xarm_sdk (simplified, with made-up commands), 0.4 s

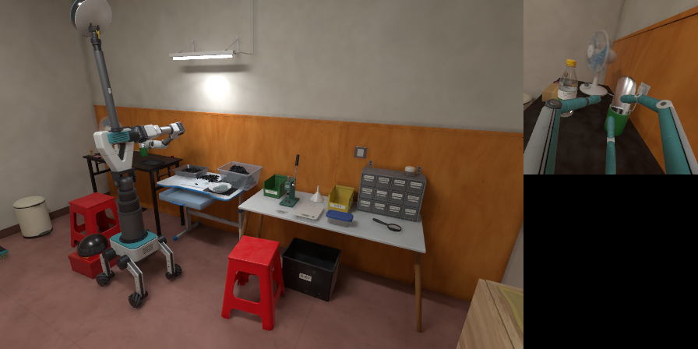R 664 -658 365, 97 -22 -10, -24 -93 -26, 44, tips 0 -29 200, 24 14 199, -24 14 199. Base. Camera -1718 1040 933, 48 -82 -32, -86 -50 1
arm.set_servo_cartesian([664.3, -657.8, 365.0, -110.6, -73.7, -83.1])
arm.set_gripper_position(214)
arm.move_thumb(0.0, -28.8, 199.8)
arm.move_index(24.3, 14.1, 199.4)
arm.move_middle(-24.4, 14.3, 199.4)
base.move(0.0, 0.0, 0.0)

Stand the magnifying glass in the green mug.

arm.set_servo_cartesian([625.8, -637.8, 354.5, -101.7, -31.2, -106.1])
arm.set_gripper_position(468)
arm.move_thumb(0.0, -57.0, 199.8)
arm.move_index(49.1, 28.7, 199.4)
arm.move_middle(-49.2, 28.8, 199.5)
base.move(0.1, 0.1, 0.0)
